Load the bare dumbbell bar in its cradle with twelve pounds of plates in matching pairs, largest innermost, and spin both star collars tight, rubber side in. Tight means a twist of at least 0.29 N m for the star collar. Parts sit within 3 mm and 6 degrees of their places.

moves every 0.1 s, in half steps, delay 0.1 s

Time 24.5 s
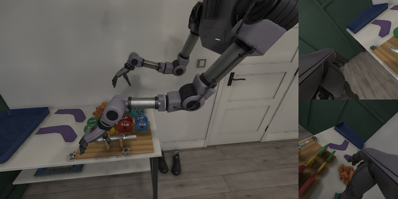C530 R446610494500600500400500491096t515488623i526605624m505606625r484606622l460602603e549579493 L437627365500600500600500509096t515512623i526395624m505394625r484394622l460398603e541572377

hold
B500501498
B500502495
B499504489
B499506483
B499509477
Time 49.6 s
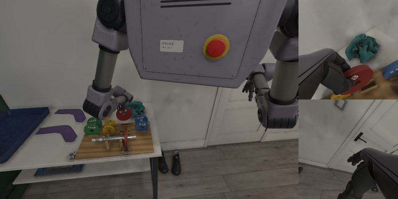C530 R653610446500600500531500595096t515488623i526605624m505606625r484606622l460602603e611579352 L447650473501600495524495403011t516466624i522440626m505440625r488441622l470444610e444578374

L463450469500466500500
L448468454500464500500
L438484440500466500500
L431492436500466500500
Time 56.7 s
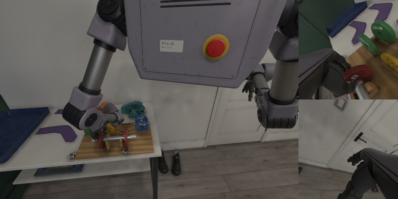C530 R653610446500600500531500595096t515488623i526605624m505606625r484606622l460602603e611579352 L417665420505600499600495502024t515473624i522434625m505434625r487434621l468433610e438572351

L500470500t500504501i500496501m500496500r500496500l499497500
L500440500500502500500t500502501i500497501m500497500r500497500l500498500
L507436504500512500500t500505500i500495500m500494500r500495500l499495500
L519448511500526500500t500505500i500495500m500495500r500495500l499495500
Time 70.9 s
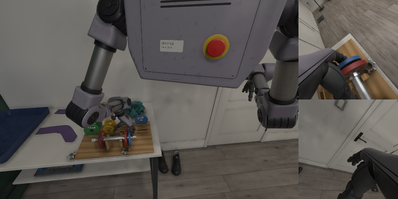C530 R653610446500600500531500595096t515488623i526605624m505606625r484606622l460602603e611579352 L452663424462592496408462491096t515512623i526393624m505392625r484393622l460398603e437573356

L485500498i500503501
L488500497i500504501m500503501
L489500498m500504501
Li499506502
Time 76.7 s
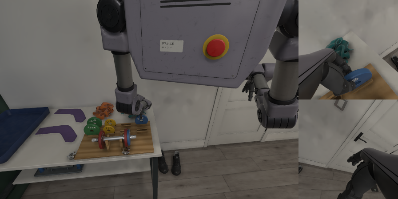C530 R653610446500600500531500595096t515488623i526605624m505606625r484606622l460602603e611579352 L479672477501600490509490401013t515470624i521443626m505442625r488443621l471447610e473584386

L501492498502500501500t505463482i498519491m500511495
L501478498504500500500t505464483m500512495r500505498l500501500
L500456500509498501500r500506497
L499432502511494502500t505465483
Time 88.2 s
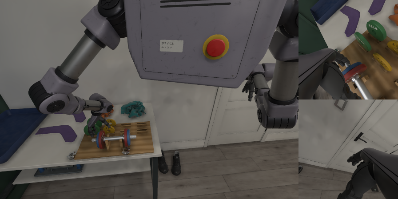C530 R653610446500600500531500595096t515488623i526605624m505606625r484606622l460602603e611579352 L419653423538592501592462502090t515501624i525399625m505394625r484394622l462407608e414554354

L502498545502536501500t500489500l502509501
L501500547501538503500t500489500l502509500
L501500547502538504500t500491500l502509499
L500500544503536502500t500492500l501503500
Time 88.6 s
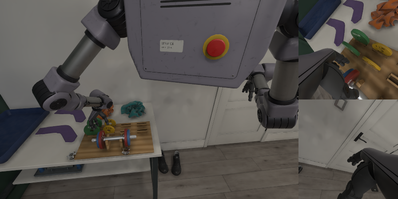C530 R653610446500600500531500595096t515488623i526605624m505606625r484606622l460602603e611579352 L419652432536593492590463477077t515488624i526398625m505394625r484393622l465420610e414556359

L500500544502536501500t500493500l501503500
L501500547501536503500t500492499i500504501m500502500r500501500l495479497
L502500545502536504500t499501500i500500499m500501500l497484498
L503500543503536502500t499500500i500503500m500504500r500504500l501504499
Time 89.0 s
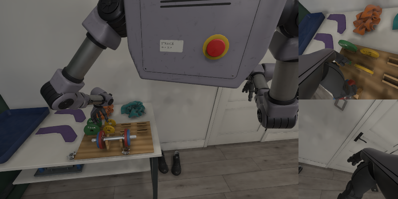C530 R653610446500600500531500595096t515488623i526605624m505606625r484606622l460602603e611579352 L419652442531593483580464452067t516478624i526399626m505394625r484394622l465420610e416560365

L500500544502536501500i500504500m500506500r501507500l503515501
L501498547502536501500i499508500m500509500r501509500l503514501
L502498545502536504500i499510500m500510500r501510500l501504500
L502500545502536504500i499510499m500511500r501511500l501503500
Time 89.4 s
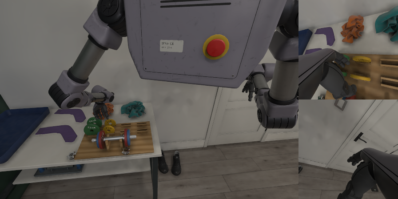C530 R653610446500600500531500595096t515488623i526605624m505606625r484606622l460602603e611579352 L419652450526594477566466434063t515479624i525403626m505400625r484400622l466423609e419562371

L503500546502536501500i499510500m500511500r501511500
L502502545502536501500t500504500i499510500m500511500r501511500
L500508539503536502500i499511500m500511500r501511500l500501500
L502514536503538502500i499510500m500511500r501511500
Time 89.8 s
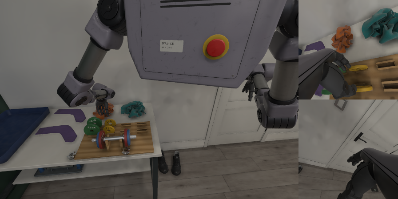C530 R653610446500600500531500595096t515488623i526605624m505606625r484606622l460602603e611579352 L418652461516595472543468416048t515479624i524418625m505415625r486415622l466427609e422565378

L503522534501538503500t500503500i500505500m500505500r500505500
L502526532501534503500i500503500m500505500r500505500
L502528524503530502500t501492499i500504499m500502499r500504500
L501528514502524501500t502477496i499511498m500506499
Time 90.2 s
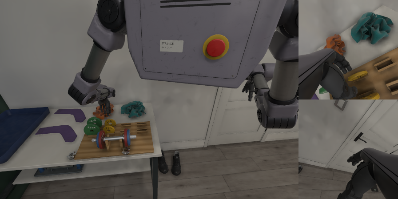C530 R653610446500600500531500595096t515488623i526605624m505606625r484606622l460602603e611579352 L419656469507595470519469407043t514484624i523427625m505425625r487424622l467427609e427568387

L499528509t500499500i500501500m500502500
L500524504502504501500t500504501i500497501
L500512500
hold
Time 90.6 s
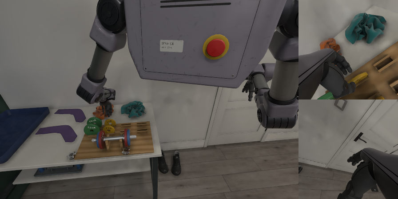C530 R653610446500600500531500595096t515488623i526605624m505606625r484606622l460602603e611579352 L419662471503595470508470405032t515476624i523430625m505429625r487428622l467427609e432571392

hold
hold
hold
L501502498
hold
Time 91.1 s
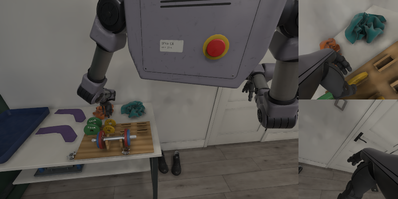C530 R653610446500600500531500595096t515488623i526605624m505606625r484606622l460602603e611579352 L418663471503596471508471405035t515478624i523429625m505428625r487428622l467427609e432571392

hold
hold
L500522500t500498500i500503500m500502500r500503500l501503500
L500542500t500496500i500505500m500505500r500505500l501505500
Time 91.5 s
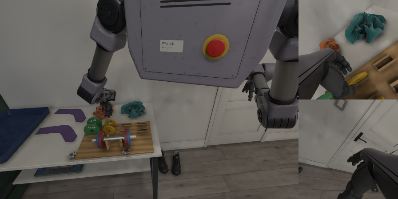C530 R653610446500600500531500595096t515488623i526605624m505606625r484606622l460602603e611579352 L418663471502596471508471405035t515478624i523429625m505428625r487428622l467427609e432571392

L503546499t500496500i500505500r500505500l501505500
L500538500t500496500i500505500m500505500r500505500l501505500
L500522500t500497500i499505500m500505500r500505500l501505500
L500508500t500497500i499505500m500505500r500505500l501505500
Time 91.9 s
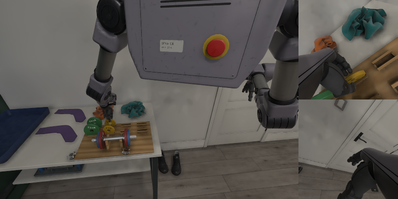C530 R653610446500600500531500595096t515488623i526605624m505606625r484606622l460602603e611579352 L419673471503596471508471405024t515474624i522435626m505434625r488434622l468434609e439573398

L498502499t500497500i499506500m500505500r500506500l501505500
L500502500t500496500i499506500m500505500r500506500l501505500
L502502501t500496500i499506500m500505500r501506500l501505500
L500504500t500496500i500500499m500505500r501506500l501505500
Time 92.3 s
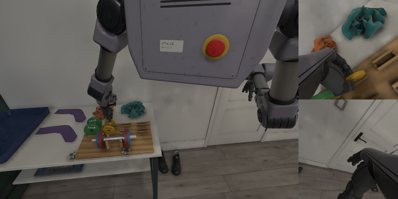C530 R653610446500600500531500595096t515488623i526605624m505606625r484606622l460602603e611579352 L419673471503596471508471405014t515470624i521441626m505441625r488442622l469440609e440573399

Lt500496500m500505500r501506500l501505500
Lt499500500i500500499m500500499r500501500l501505500
Lt501486496i499510498m500502499r500503499
Lt503472489i499517495m500506497r500505498
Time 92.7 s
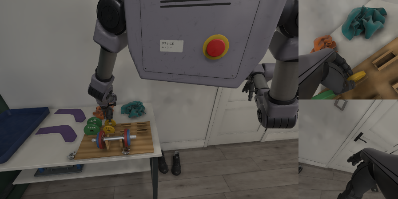C530 R653610446500600500531500595096t515488623i526605624m505606625r484606622l460602603e611579352 L419673471503596471508471405012t515469625i521442625m505444625r489445622l471446609e440573400

Lt505464482i498520492m500509496r500506497
Lm500509495r501507497
L501498498t505465483i498520491m500510496l500502500
L500484496509500501500
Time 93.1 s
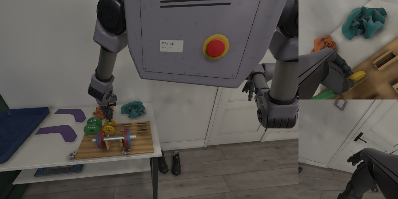C530 R653610446500600500531500595096t515488623i526605624m505606625r484606622l460602603e611579352 L419673471502596471508471405007t515466624i521445625m505444625r489445622l471447609e440573400

L499466495520500502500i498521490m500511495
L497448494522504501500
L498432499522512501500
L499416502514524499500
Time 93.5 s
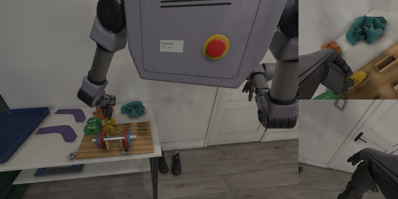C530 R653610446500600500531500595096t515488623i526605624m505606625r484606622l460602603e611579352 L419668470501598482507482402006t515465624i521445625m505445625r489446622l471449609e434572388

L503406502505532499500
L511414497500536500500
L522434485500538500500
L540454470498540499500
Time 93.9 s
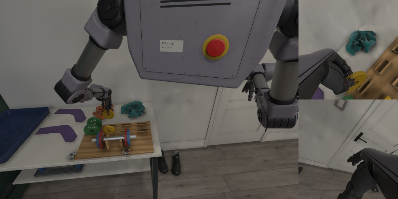C530 R653610446500600500531500595096t515488623i526605624m505606625r484606622l460602603e611579352 L420648470497599489482489402005t516465623i521444626m505445625r489447622l471449609e418562379

L553470461498538499500i498523489
L566484455499538497500
L571494449501538498500
L574498444500538500500
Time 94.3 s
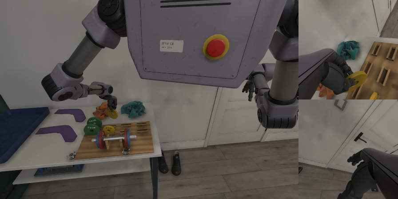C530 R653610446500600500531500595096t515488623i526605624m505606625r484606622l460602603e611579352 L432643461494599490456489411005t516465623i521444626m505445625r489447622l471449609e412556374

L574498444498538499500
L572496447498536499500
L573496446500538500500
L574498444500538500500
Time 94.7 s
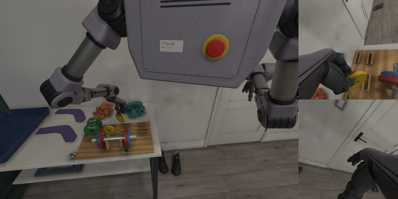C530 R653610446500600500531500595096t515488623i526605624m505606625r484606622l460602603e611579352 L448643449491599492433488427005t516465623i521444626m505445625r489447622l471449609e415558366

L573498446498538499500
L573498446498538499500
L575498447500538500500
L576498445500538500500t504468484i498524488m500510495
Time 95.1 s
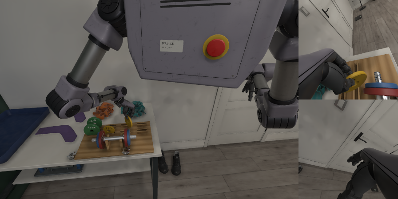C530 R653610446500600500531500595096t515488623i526605624m505606625r484606622l460602603e611579352 L462643438489599495417488446005t516465623i521444626m505445625r489447622l471449609e423564358

L570500448498536499500
L560512456498536499500
L548530465500538500500
L531552479500538500500
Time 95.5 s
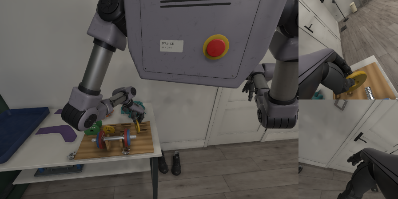C530 R653610446500600500531500595096t515488623i526605624m505606625r484606622l460602603e611579352 L479646426488599498404488475005t516465623i521444626m505445625r489447622l471449609e438571350

L513566489498536499500
L502566497498530499500
L496560500500522500500
L488542500500512500500
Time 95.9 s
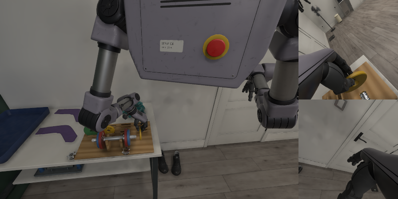C530 R653610446500600500531500595096t515488623i526605624m505606625r484606622l460602603e611579352 L481660424488599501401488499005t516464623i521444626m505445625r489447622l471449609e448577353

L485526498
L488510500
L497502501
hold
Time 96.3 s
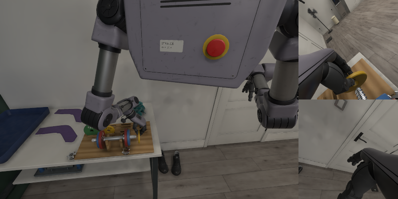C530 R653610446500600500531500595096t515488623i526605624m505606625r484606622l460602603e611579352 L479665424489599501401489503005t516465623i521444626m505445625r489447622l471449609e449578357

hold
L491496499501498498500t503468485
L483496502501496494500
L480496502
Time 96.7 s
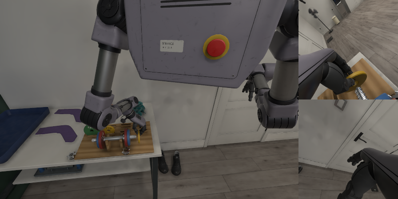C530 R653610446500600500531500595096t515488623i526605624m505606625r484606622l460602603e611579352 L478665424490599501401490501005t516465623i521444626m505445625r489447622l471449609e448578357

L484498500
L487498499499500497500
L487498499
L487498499
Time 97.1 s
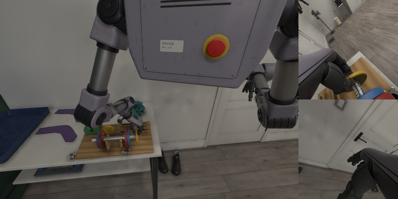C530 R653610446500600500531500595096t515488623i526605624m505606625r484606622l460602603e611579352 L475665424492600501400492501005t516465623i521444626m505445625r489447622l471449609e443576358

L489498498
Lt503469485i498525487
hold
hold
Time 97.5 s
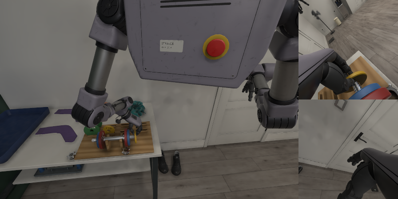C530 R653610446500600500531500595096t515488623i526605624m505606625r484606622l460602603e611579352 L473665424492600501400492501005t516465623i521444626m505445625r489447622l471449609e441575358

L493496500
L488500500502498501500t502476491i498519491m500507496r500504498
L491500499t501491498i499507498m500503499r500501499
L496498500t500501500i500499500m500499500r500499500
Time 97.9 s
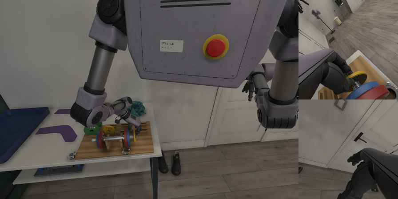C530 R653610446500600500531500595096t515488623i526605624m505606625r484606622l460602603e611579352 L472666424492600501400492500006t516465624i521444626m505445625r489447622l471449609e440575358

Ll500499500
L500498500t500500499r500499500l500498500
Lt500500499i500500499m500499499r500499500
L501496498499500502500t500502500i500498500m500497500r500497500l499496500
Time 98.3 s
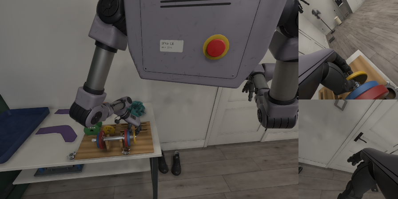C530 R653610446500600500531500595096t515488623i526605624m505606625r484606622l460602603e611579352 L471665424492600502400492500010t516467624i521442626m505443626r489445622l471448609e440574358

L502484501499498506500t500504500i501493499m500494500r499493500l499493500
L503474502498496511500r499492500
L504476500498494520500t499501501i500497500l498491500
L504486498498492527500t499499501r500498500
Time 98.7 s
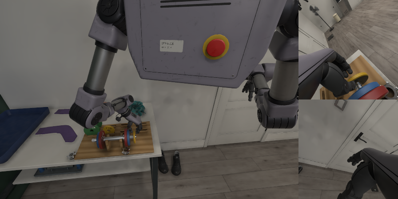C530 R653610446500600500531500595096t515488623i526605624m505606625r484606622l460602603e611579352 L471661424486599500401486498019t516471624i522436625m505438625r488438622l469441609e440574356

L505490499499492530500l499496500
L504490500498492527500
L503492502499494522500
L503494502500496516500
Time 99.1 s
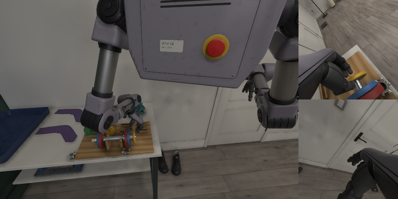C530 R653610446500600500531500595096t515488623i526605624m505606625r484606622l460602603e611579352 L471659423466594497406466493018t515470625i522437626m505437625r488437622l468436609e451577352

L502496501499498509500
hold
hold
hold
